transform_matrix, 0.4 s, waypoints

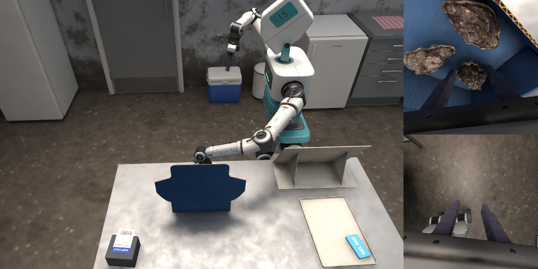R 346 -240 335, 14 -4 -99, -26 -97 0, 50. L 456 532 24, -29 28 -91, -71 -71 0, 72. Base. Camera 521 1534 1333, 0 -75 -66, -100 1 -2
right matrix: 0.957 -0.256 0.138 0.346 -0.254 -0.967 -0.035 -0.240 0.142 -0.001 -0.990 0.335; gripper: 0.050
left matrix: 0.646 -0.707 -0.288 0.456 -0.647 -0.707 0.285 0.532 -0.405 0.002 -0.914 0.024; gripper: 0.072
base: 0.000 0.000 0.000

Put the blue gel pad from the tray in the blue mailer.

left matrix: 0.660 -0.692 -0.293 0.450 -0.633 -0.722 0.279 0.528 -0.405 0.001 -0.915 0.099
